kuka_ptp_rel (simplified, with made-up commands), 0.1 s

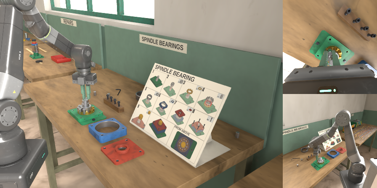R joints -64 30 97 0 53 -13, 309 355 84, 0 0 -100, 97 -24 0, 14. Torso joints 465. Base. Camera 587 -873 576, 0 93 -37, 100 -1 -2

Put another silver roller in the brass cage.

PTP_REL {A1 -0.06, A2 0.43, A3 0.46, A4 -0.19, A5 -1.06, A6 0.02}
GRIP(0.4)
